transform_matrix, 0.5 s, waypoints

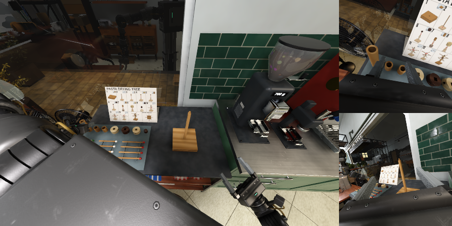R 372 -130 1092, 48 84 24, 87 -50 0, 110. L 262 769 958, 71 42 -57, 52 -85 2, 55. Base. Camera 119 37 1610, 58 31 -75, 47 -88 0
right matrix: -0.119 0.869 0.481 0.372 -0.209 -0.496 0.843 -0.130 0.971 -0.001 0.241 1.092; gripper: 0.110
left matrix: 0.478 0.519 0.708 0.262 0.306 -0.854 0.420 0.769 0.823 0.016 -0.568 0.958; gripper: 0.055
base: 0.000 0.000 0.000

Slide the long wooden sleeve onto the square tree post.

right matrix: -0.119 0.868 0.481 0.373 -0.209 -0.496 0.843 -0.130 0.971 -0.001 0.241 1.092
left matrix: 0.426 0.668 0.610 0.232 0.386 -0.744 0.545 0.831 0.818 0.003 -0.575 0.945
